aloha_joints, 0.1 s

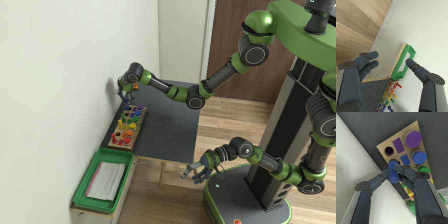R joints 24 32 88 -16 -81 -152, 643 -496 110, 9 2 -100, -59 80 -4, 5, tips 0 -10 145, 12 11 146, -12 13 147. L joints -28 -17 139 -41 -46 -146, 499 109 162, 71 0 -71, 71 0 71, 60, tips 0 39 145, 12 -38 146, -12 -38 147. Torso joints 506. Base. Camera 764 595 1045, -24 -69 -69, -95 33 0
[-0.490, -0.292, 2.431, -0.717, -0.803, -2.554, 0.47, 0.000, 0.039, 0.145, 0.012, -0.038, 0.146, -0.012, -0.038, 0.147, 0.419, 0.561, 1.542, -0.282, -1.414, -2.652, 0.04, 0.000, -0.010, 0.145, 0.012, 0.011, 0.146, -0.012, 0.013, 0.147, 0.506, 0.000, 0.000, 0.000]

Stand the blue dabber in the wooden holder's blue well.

[-0.491, -0.292, 2.431, -0.717, -0.804, -2.554, 0.48, 0.000, 0.039, 0.145, 0.012, -0.038, 0.146, -0.012, -0.038, 0.147, 0.395, 0.555, 1.524, -0.258, -1.389, -2.666, 0.00, 0.000, -0.003, 0.143, 0.012, 0.007, 0.144, -0.012, 0.007, 0.145, 0.506, 0.000, 0.000, 0.000]
